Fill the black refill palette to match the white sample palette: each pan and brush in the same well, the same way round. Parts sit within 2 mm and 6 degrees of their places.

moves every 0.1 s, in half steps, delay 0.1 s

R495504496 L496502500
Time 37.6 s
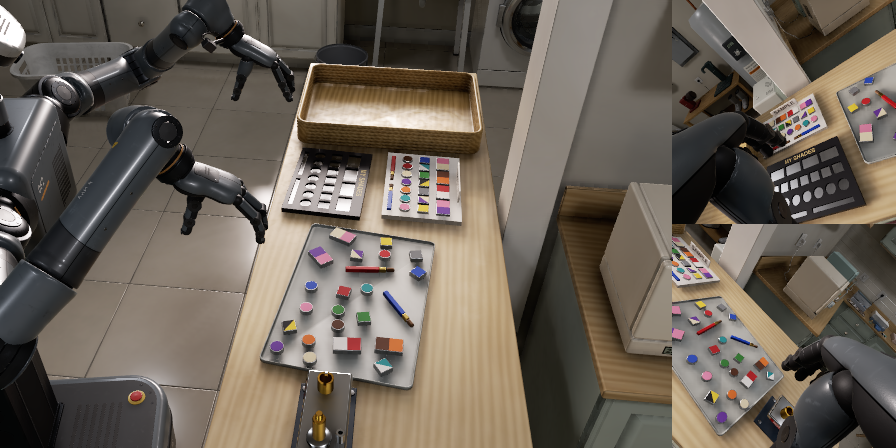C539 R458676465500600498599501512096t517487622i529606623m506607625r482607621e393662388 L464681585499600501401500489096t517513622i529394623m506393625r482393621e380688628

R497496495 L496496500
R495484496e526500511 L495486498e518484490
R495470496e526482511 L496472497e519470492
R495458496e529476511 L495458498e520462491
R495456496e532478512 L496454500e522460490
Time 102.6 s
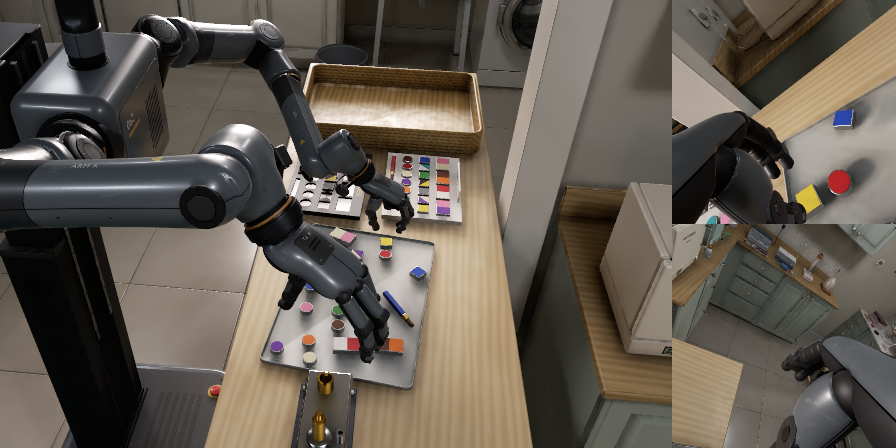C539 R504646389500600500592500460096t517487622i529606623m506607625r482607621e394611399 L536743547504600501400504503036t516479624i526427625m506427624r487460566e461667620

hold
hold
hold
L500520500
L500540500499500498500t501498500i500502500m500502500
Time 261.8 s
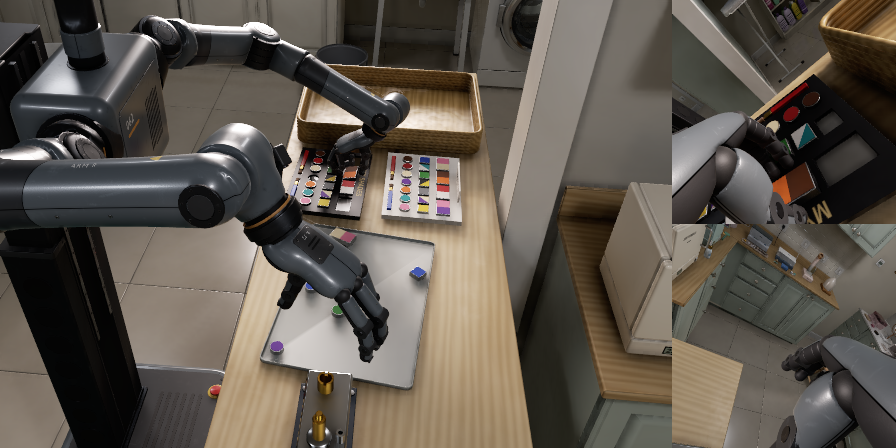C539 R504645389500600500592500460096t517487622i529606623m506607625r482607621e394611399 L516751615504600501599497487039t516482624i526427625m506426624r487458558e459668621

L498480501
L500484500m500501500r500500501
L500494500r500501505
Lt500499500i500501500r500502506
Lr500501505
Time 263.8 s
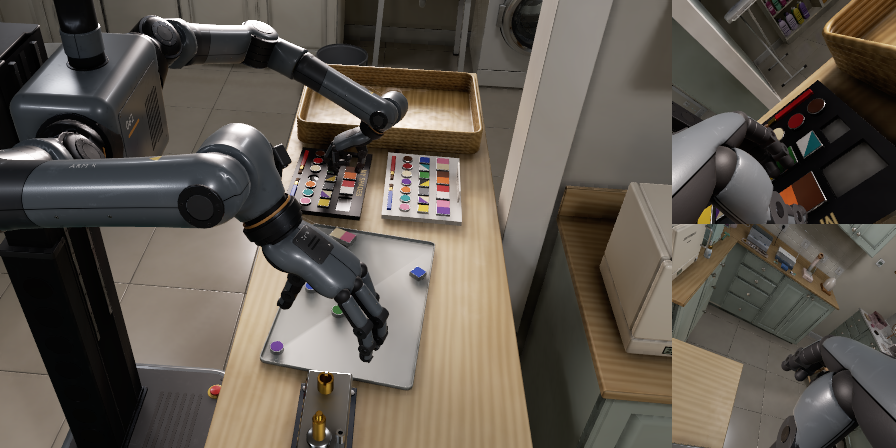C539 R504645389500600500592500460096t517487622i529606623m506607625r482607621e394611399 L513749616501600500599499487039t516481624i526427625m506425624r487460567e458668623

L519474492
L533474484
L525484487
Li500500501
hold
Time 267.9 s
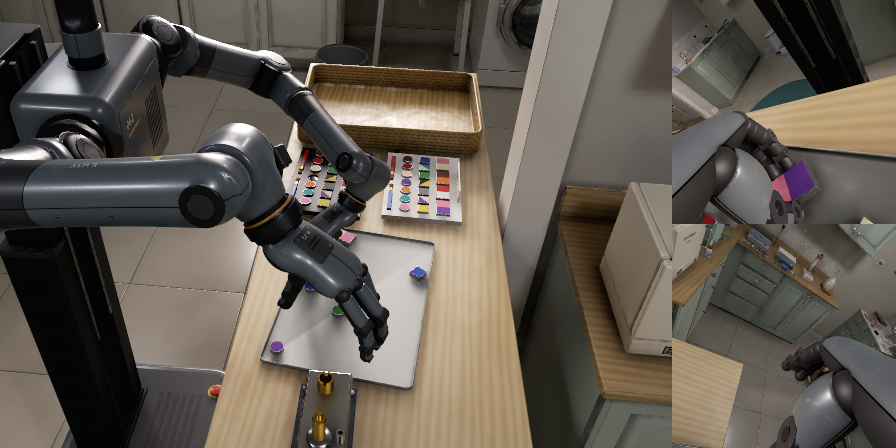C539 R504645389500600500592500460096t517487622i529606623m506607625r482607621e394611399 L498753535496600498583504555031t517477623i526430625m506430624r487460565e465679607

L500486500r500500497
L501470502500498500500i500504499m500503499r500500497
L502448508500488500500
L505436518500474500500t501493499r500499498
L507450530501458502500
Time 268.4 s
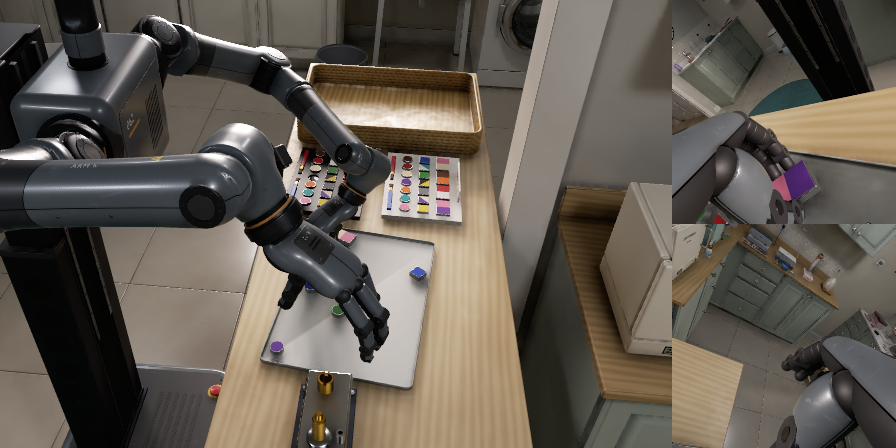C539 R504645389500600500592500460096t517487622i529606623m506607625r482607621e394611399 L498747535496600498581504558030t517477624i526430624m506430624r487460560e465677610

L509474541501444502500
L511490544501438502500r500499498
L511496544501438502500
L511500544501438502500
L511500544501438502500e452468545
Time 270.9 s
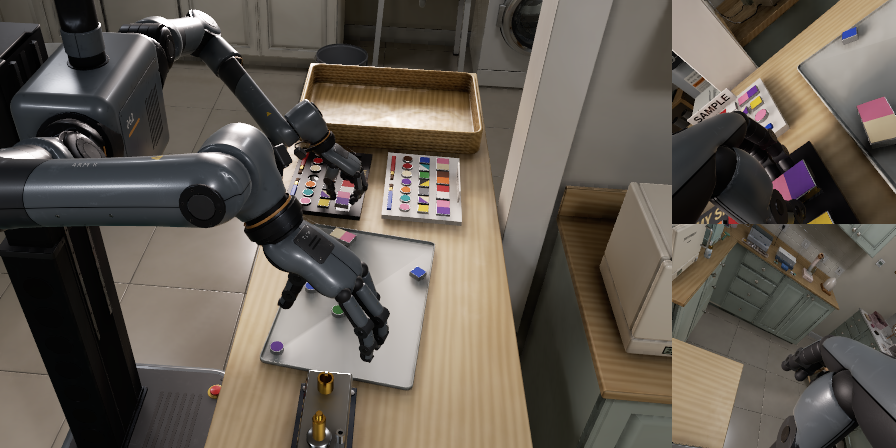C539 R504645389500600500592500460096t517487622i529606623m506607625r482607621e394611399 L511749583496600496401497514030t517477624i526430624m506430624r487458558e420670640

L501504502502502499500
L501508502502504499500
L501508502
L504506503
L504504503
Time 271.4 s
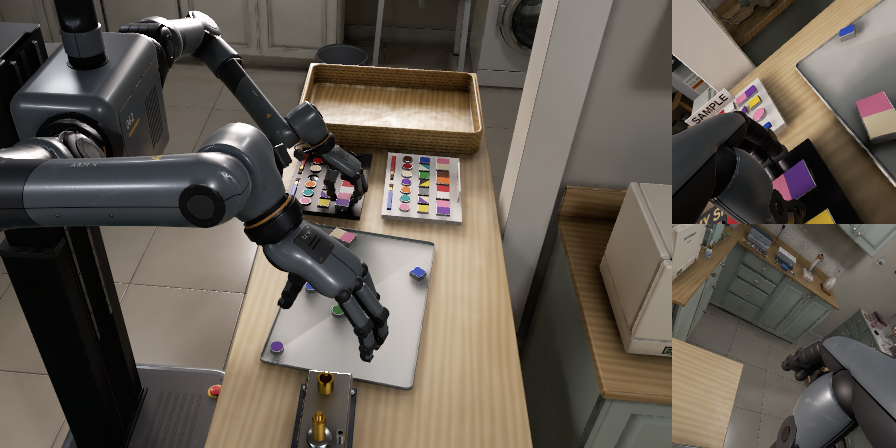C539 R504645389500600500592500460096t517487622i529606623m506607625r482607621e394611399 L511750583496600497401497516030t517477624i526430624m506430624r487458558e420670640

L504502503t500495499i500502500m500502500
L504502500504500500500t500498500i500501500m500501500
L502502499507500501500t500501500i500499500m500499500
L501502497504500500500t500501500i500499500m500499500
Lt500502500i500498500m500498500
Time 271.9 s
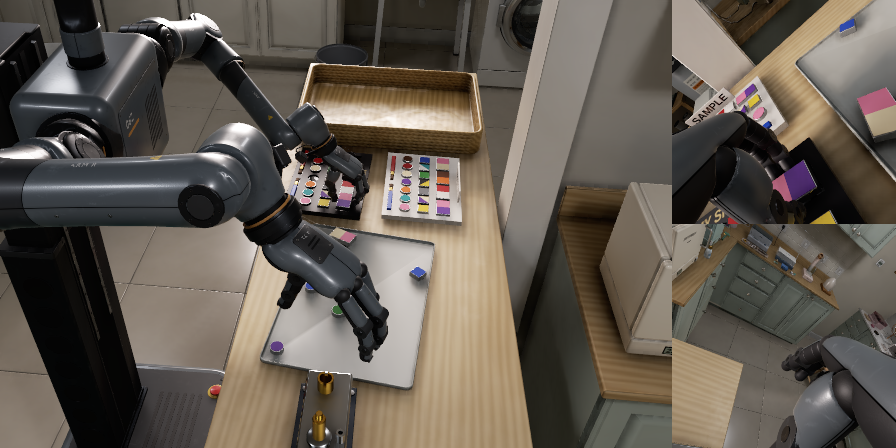C539 R504645389500600500592500460096t517487622i529606623m506607625r482607621e394611399 L512751583496600500401496516032t517478624i526430625m506429624r487458558e421672639

Lt500502500i500497500m500497500
Lt500503500i500496500
Lt500502500i500495500
hold
Li500497500
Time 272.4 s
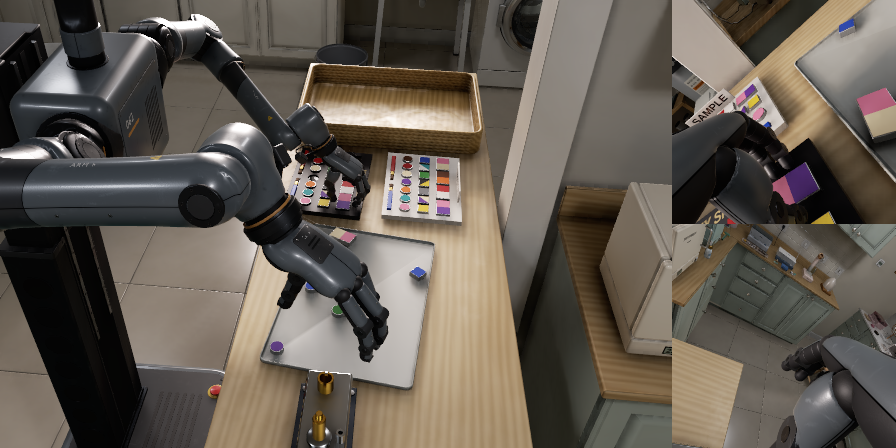C539 R504645389500600500592500460096t517487622i529606623m506607625r482607621e394611399 L512751583497600500401497516039t517482624i526426624m506426624r487458558e421672639

L500498500
L498488501
L500478500i500500501r500501502
L500484500i500501500m500499500r500501505
L500494500r500501505
Lr500501506
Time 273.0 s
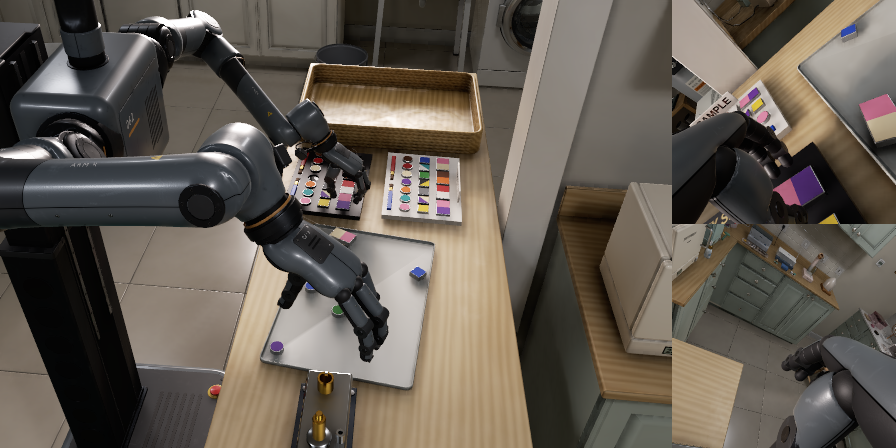C539 R504645389500600500592500460096t517487622i529606623m506607625r482607621e394611399 L512748583497600501401497516040t516482624i526424625m506426624r487459560e421670640

hold
L500498500r500500503
L500486500
L497472504r500500501
L487462523
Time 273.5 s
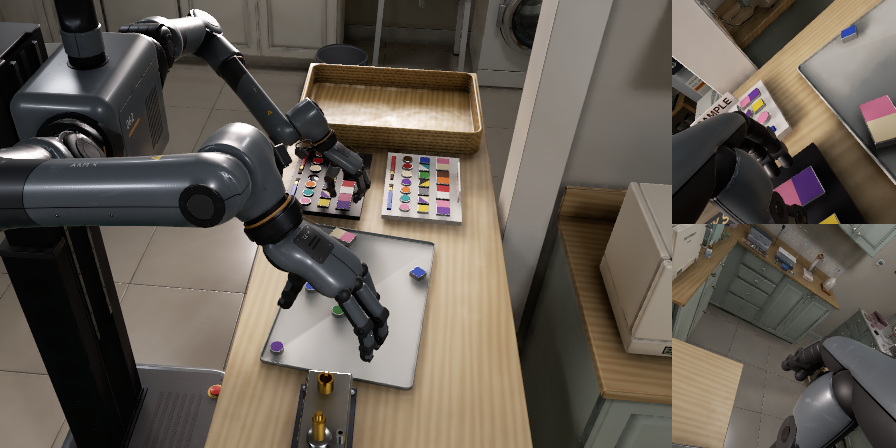C539 R504645389500600500592500460096t517487622i529606623m506607625r482607621e394611399 L512747583497600500401497516040t516482624i526425624m506425624r487460566e421669640

L474464539499502498500
L466490551500502496500e467432516
L469520551e473460508
L482532533e481492503
L495528512
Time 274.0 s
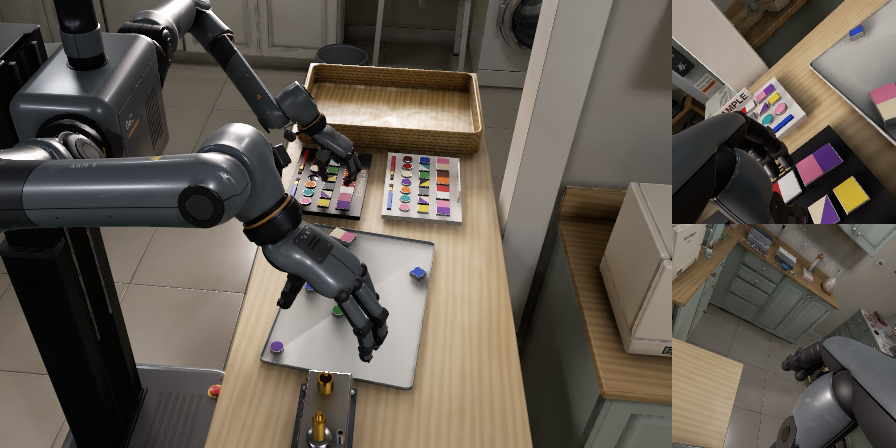C539 R503645389500600500592500460096t517487622i529606623m506607625r482607621e394611399 L505742594499600501401499516040t516482624i526425624m506425624r487460566e415655644

L500520500500500500500
L499514498
L498510496
L499510494
L500510496
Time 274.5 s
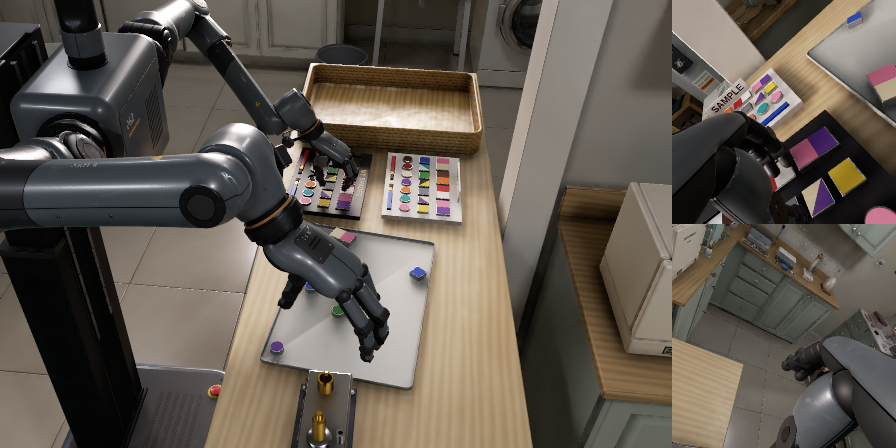C539 R504645389500600500592500460096t517487622i529606623m506607625r482607621e394611399 L505748595499600500401499517040t516482624i526425624m506425624r487460566e414659643

L500508496
L501504497
hold
L500490500
L503480494
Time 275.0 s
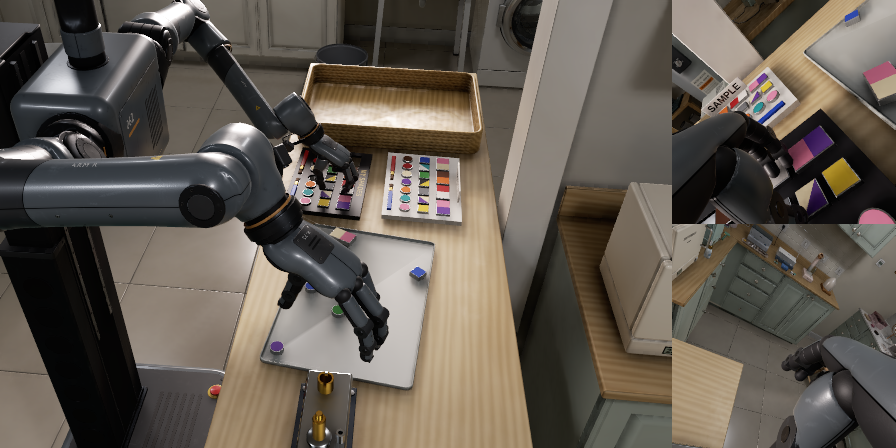C539 R504645389500600500592500460096t517487622i529606623m506607625r482607621e394611399 L505749594499600500401499516040t516482624i526425624m506425624r487460566e414661643

L518474467
L531476444
L522486456
L509494484
hold
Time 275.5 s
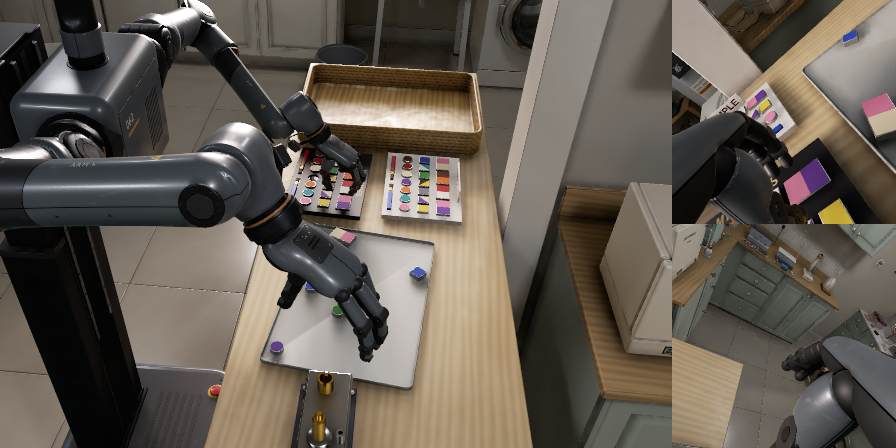C539 R504645389500600500592500460096t517487622i529606623m506607625r482607621e394611399 L509744585499600500401499516040t517482624i526425624m506425624r487460566e419664642

L498500501
hold
hold
L510488485500504500500t500497499m500501500
L523476467500510500500t501493499i500502500m500503499r500500499
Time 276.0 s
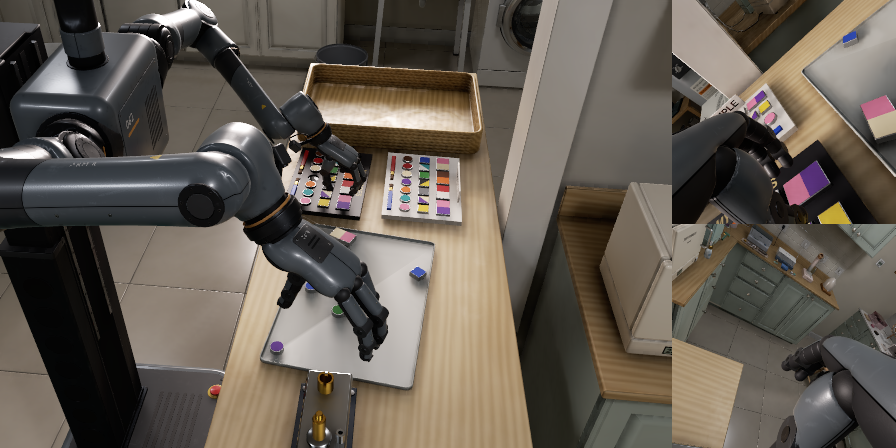C539 R504645389500600500592500460096t517487622i529606623m506607625r482607621e394611399 L509744585499600500401499517040t517482624i526425624m506425624r487460566e419664642

L541480441499516498500t500498500i500500501m500501500r500500501
L558488418499522498500t500496500i500502500m500502500r500500499
L563494406499526498500t500502500i500501500m500500501r500500501
L564496405498528496500t500502500
L564498405498526496500
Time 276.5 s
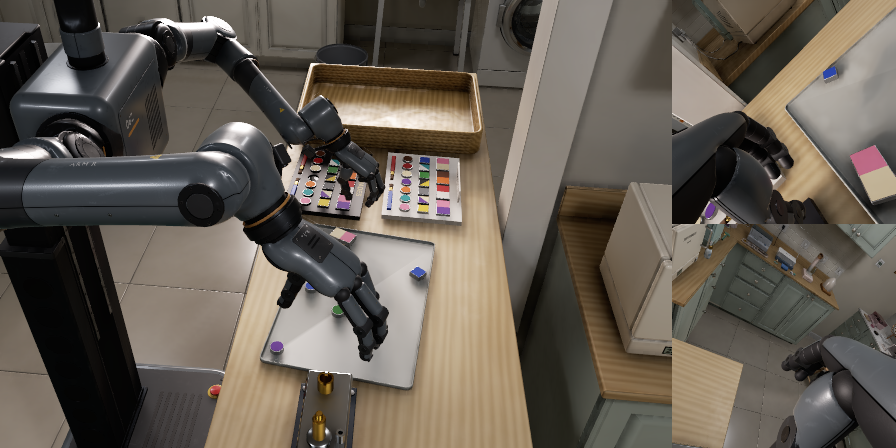C539 R504645389500600500592500460096t517487622i529606623m506607625r482607621e394611399 L521740568500600500406500533033t517477623i526427625m506427624r487460566e433673636

L563498406498526496500
L563498406498526496500
L564498408498526496500
L564500408498526496500
L562502409498526496500
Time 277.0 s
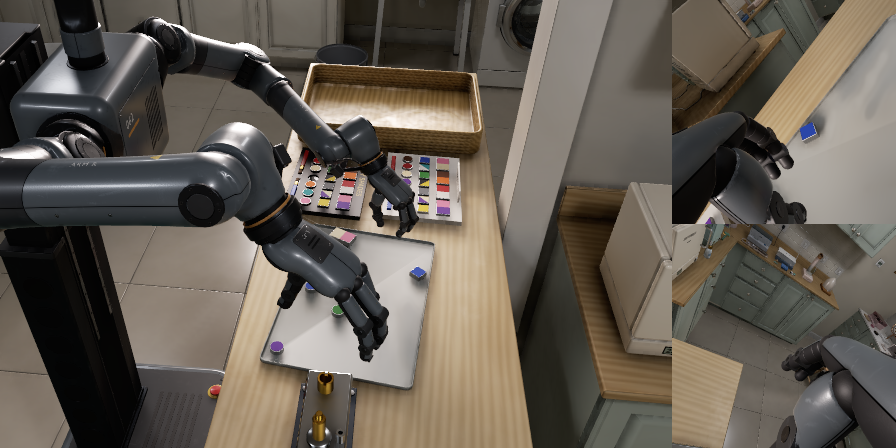C539 R504645389500600500592500460096t517487622i529606623m506607625r482607621e394611399 L539740542502600499417503556036t517479623i526427625m506427625r487460567e454681619

L556506419498522496500
L544510435499518498500
L524518464499510498500
L509522491
L501516502
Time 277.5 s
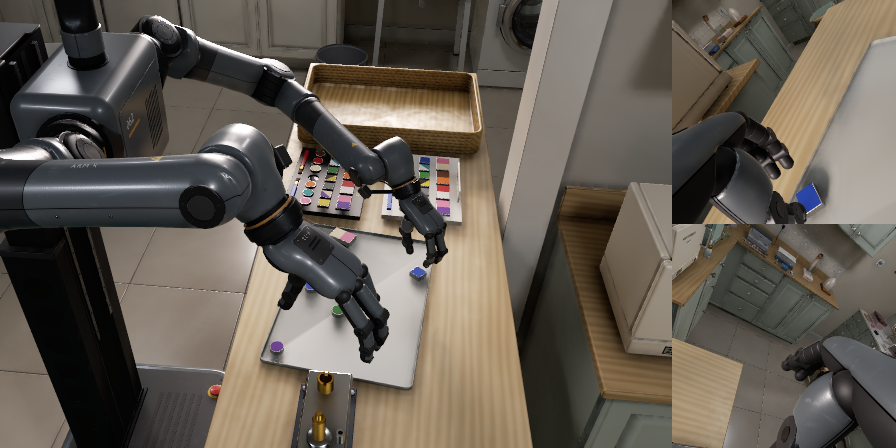C539 R504645389500600500592500460096t517487622i529606623m506607625r482607621e394611399 L552742522503600498429504571036t517479623i526427625m506427625r487460567e468681600

hold
hold
hold
hold
Le495510498
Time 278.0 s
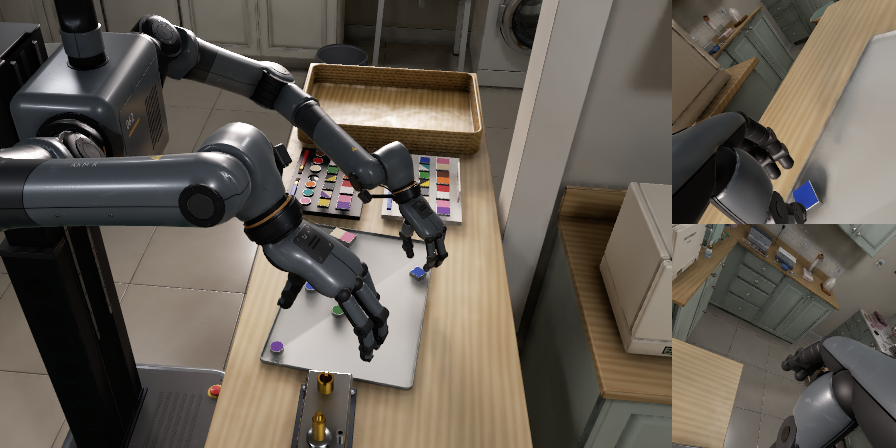C539 R504645389500600500592500460096t517487622i529606623m506607625r482607621e394611399 L552744522504600497429505570036t517479623i526427625m506427625r487460567e468683600

Le486528492
Le481538483
L499502503e480540479
Le484528484
hold
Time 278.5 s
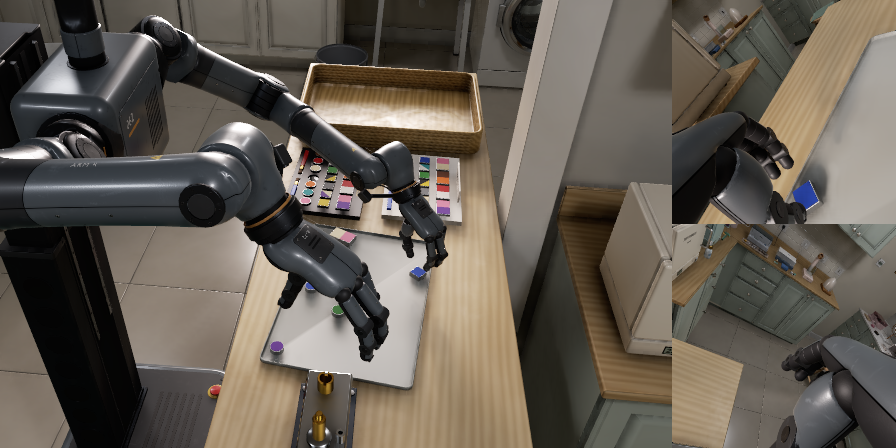C539 R504645389500600500592500460096t517487622i529606623m506607625r482607621e394611399 L552744522504600497429505570036t517479623i526427625m506427625r487460567e464690597

hold
hold
hold
L503510496508500510500
L503522494515502515500
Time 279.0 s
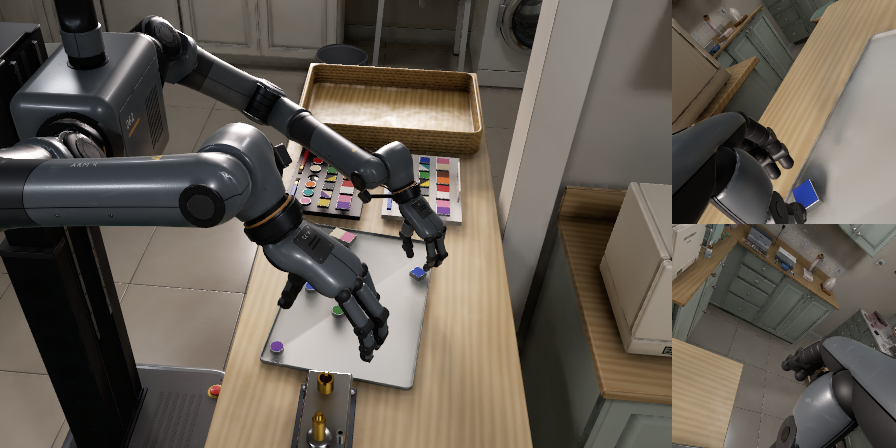C539 R504645389500600500592500460096t517487622i529606623m506607625r482607621e394611399 L552745523503600498429503570036t517479623i526427625m506427625r487460567e463691596

L503528494510502510500
L501528497505500504500
L498518501
L496508505
L488504511
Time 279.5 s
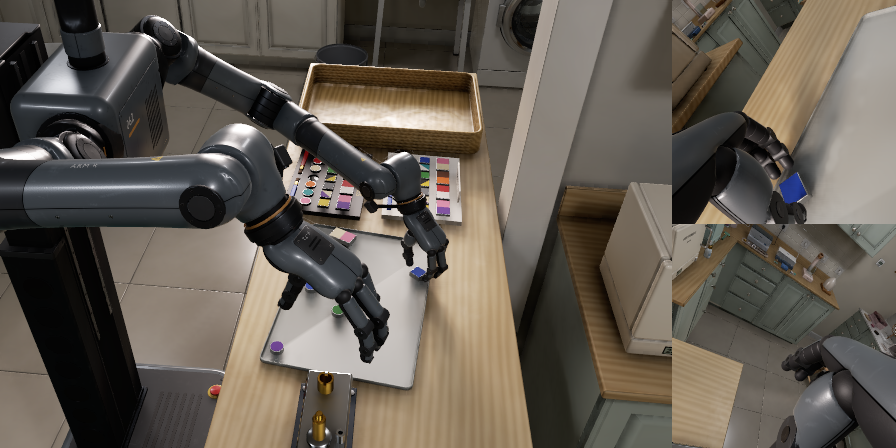C539 R504645389500600500592500460096t517487622i529606623m506607625r482607621e394611399 L552751522496600505429494571036t517479623i526427625m506427625r487460567e467690590

L482500517
L479498520
L481498520
L491498512
L499494503
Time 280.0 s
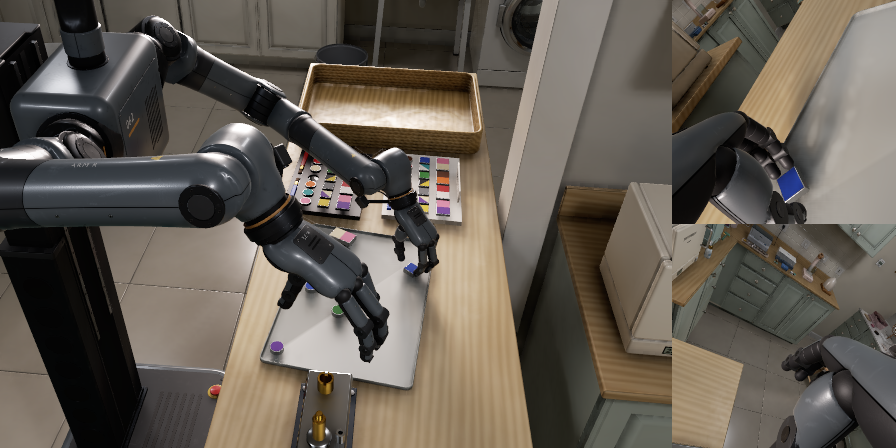C539 R504645389500600500592500460096t517487622i529606623m506607625r482607621e394611399 L548751526496600505429494571036t517479623i526427625m506427625r487460567e463691596

L503480496
L504468495499500498500
L503470496492500493500
L501478497486500487500
L500488500490500490500
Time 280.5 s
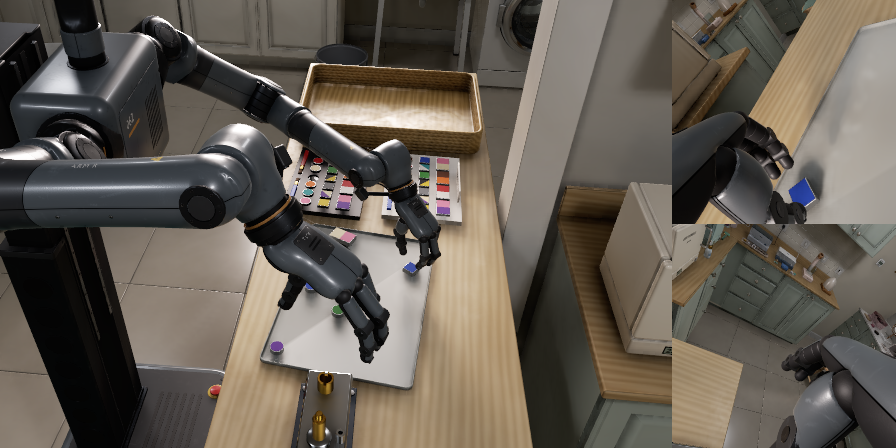C539 R504645389500600500592500460096t517487622i529606623m506607625r482607621e394611399 L549745525500600501429500571036t517479623i526427625m506427625r487460567e463691598

hold
hold
hold
hold
L498520501499496498500
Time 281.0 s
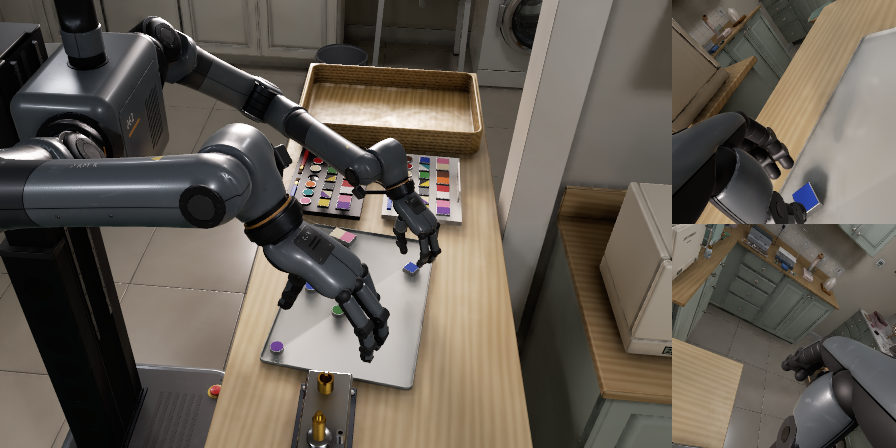C539 R504645389500600500592500460096t517487622i529606623m506607625r482607621e394611399 L549744525503600497429504571036t517479623i526427625m506427625r487460567e461692600

L498540501499494498500t500498500i500502500m500502500
L498544501500496500500t500496500m500503499r500500499
L500534500500498500500t500498500m500503500
L501522502t500496500i500505500m500505500
L498510501t500496500m500505500
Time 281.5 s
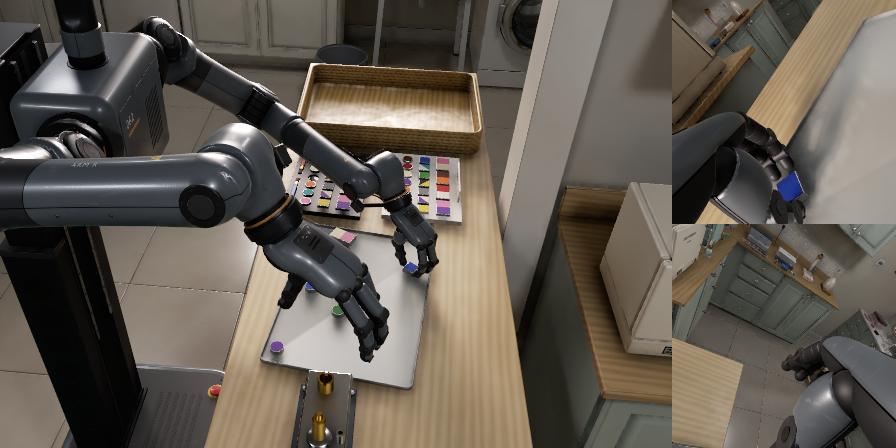C539 R504645389500600500592500460096t517487622i529606623m506607625r482607621e394611399 L549753525504600497427505568031t517477623i526429625m506430625r487460566e459695597

L498504501i500505500m500505500r500500501
Lt500499500i500505500
Lt500499500i500501500m500501500
Lt501495499i500501499m500502499r500500498
Lt501493498i500501499m500503498r500500497
